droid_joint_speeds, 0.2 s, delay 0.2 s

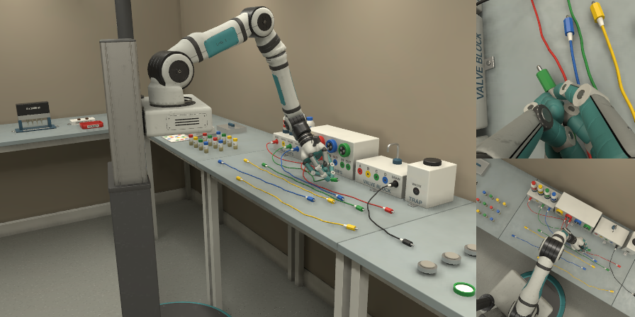R joints -17 61 99 -73 46 -38, 603 -11 44, 24 -65 -72, -41 61 -68, 19, tips 0 31 93, 9 -3 148, -4 -8 130, 7 -12 112, -9 -3 148. Torso joints 767. Base. Camera -125 -1477 578, 25 93 -27, 96 -27 -3

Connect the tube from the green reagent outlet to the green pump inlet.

[-0.12, -0.06, 0.22, -0.55, -0.06, -0.02, 0.85, 0.000, 0.000, 0.000, 0.000, 0.000, 0.000, 0.000, 0.000, 0.000, 0.000, 0.000, 0.000, 0.000, 0.000, 0.000, 0.000, 0.000, 0.000, 0.00]
